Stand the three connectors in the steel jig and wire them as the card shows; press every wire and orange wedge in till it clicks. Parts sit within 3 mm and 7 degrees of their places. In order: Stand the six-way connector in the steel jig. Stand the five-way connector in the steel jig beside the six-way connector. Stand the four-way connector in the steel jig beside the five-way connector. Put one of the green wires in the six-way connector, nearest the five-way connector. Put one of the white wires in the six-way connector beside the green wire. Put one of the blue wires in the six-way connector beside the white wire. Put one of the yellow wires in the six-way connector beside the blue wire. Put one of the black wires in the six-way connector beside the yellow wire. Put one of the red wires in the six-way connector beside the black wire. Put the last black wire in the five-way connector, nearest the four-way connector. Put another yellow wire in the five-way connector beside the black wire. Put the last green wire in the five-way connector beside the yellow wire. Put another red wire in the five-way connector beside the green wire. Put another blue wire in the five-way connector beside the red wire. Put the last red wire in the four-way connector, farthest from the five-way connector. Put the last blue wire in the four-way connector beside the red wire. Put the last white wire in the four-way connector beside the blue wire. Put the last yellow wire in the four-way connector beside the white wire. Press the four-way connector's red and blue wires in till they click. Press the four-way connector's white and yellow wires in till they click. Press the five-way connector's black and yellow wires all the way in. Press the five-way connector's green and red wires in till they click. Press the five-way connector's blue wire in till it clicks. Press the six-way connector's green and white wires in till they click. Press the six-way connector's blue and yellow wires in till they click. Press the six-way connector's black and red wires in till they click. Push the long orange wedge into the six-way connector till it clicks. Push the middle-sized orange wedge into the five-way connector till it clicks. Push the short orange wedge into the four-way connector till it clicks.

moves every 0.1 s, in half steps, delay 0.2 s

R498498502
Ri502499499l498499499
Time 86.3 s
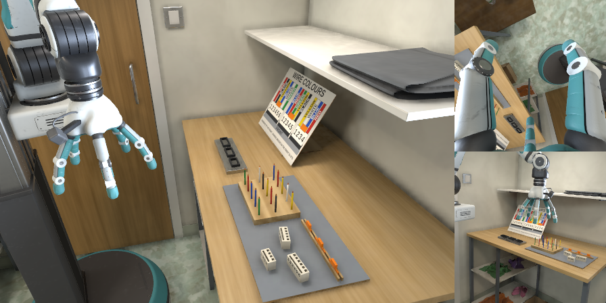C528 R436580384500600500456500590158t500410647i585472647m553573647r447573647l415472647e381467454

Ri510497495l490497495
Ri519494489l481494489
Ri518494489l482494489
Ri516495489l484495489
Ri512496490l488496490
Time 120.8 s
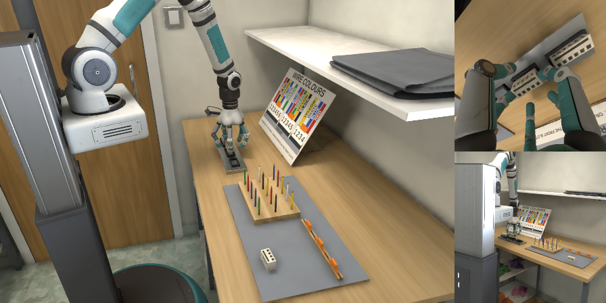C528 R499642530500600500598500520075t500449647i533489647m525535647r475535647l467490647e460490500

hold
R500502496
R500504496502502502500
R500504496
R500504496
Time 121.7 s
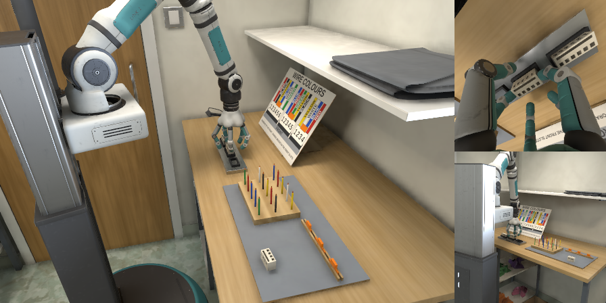C528 R500644529500600501598500519075t500449647i533489647m525535647r475535647l467490647e462491500

hold
hold
hold
R498502496i497502498l503501499
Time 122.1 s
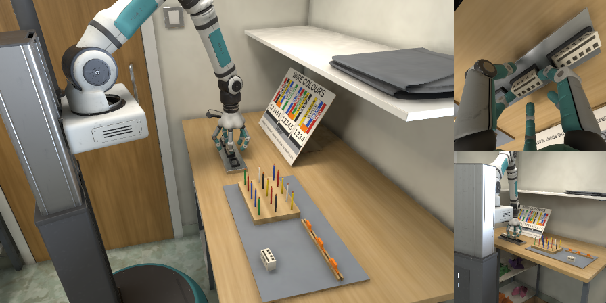C528 R500646529500600501598500520075t500449647i533489647m525535647r475535647l467490647e463492500

R498506496i495503498l505501499
R498506498i493504497l507501498
R500504498i491503497l509501497
Ri489502496l511501497
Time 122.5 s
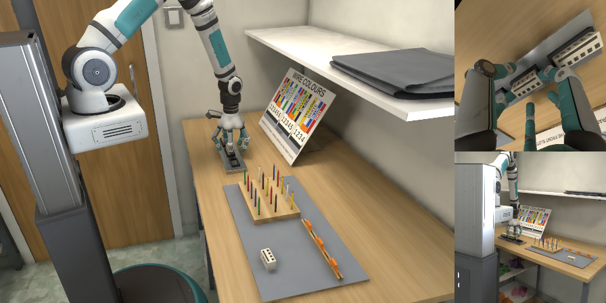C528 R499646529500600501598500520075t500449647i533490647m525535647r475535647l467490647e463493500

Ri488501496l512501496
hold
hold
Ri512496500l488496500
Ri511497499l489497499
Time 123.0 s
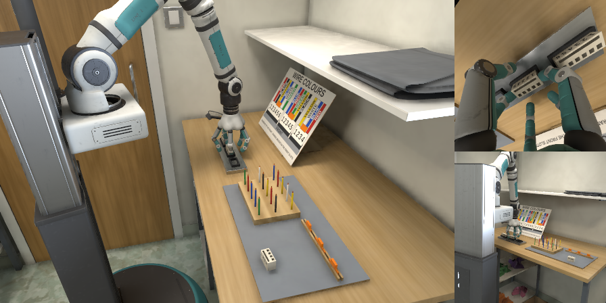C528 R499647529500600501598500520075t500449647i533490647m525535647r475535647l468490647e463493501

Rl489497499
Ri508498499l491498500
Ri502499500l497499500
Ri500499501l500499501
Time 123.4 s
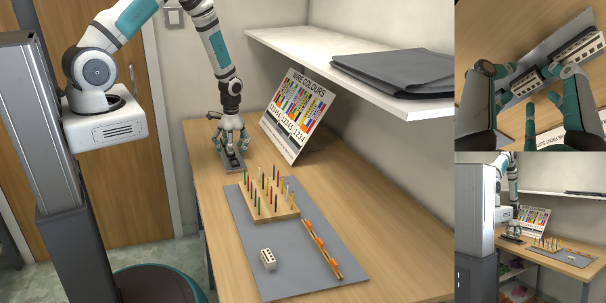C528 R499647529500600501598500520075t500449647i543487646m525535647r475535647l458487646e463493501

hold
Ri498500501
Rl501500500
Ri499500500
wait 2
R500484498
R500464496
